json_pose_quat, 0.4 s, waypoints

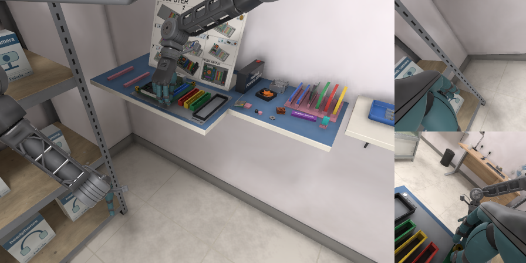R 324 -59 911, 0 1 -100, -97 25 0, 13, tips 15 33 125, 24 61 126, 6 61 125, -10 40 66. L 76 112 632, -1 0 -100, -88 -48 1, 96, tips 15 12 123, 21 -106 124, 4 -106 125, -13 -107 122. Camera -372 -267 1364, 76 11 -64, 15 -99 0
{"right": {"position": [0.324, -0.059, 0.911], "rotation": [0.003, -0.614, 0.789, 0.003], "gripper": 0.013, "thumb": [0.015, 0.033, 0.125], "index": [0.024, 0.061, 0.126], "middle": [0.006, 0.061, 0.125], "ring": [-0.010, 0.040, 0.066]}, "left": {"position": [0.076, 0.112, 0.632], "rotation": [0.001, 0.860, -0.510, -0.004], "gripper": 0.096, "thumb": [0.015, 0.012, 0.123], "index": [0.021, -0.106, 0.124], "middle": [0.004, -0.106, 0.125], "ring": [-0.013, -0.107, 0.122]}}

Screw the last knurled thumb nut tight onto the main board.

{"right": {"position": [0.323, -0.058, 0.911], "rotation": [0.000, -0.392, 0.920, 0.002], "gripper": 0.000, "thumb": [0.019, 0.063, 0.111], "index": [0.021, 0.046, 0.120], "middle": [0.005, 0.049, 0.119], "ring": [-0.010, 0.040, 0.063]}, "left": {"position": [0.075, 0.111, 0.632]}}
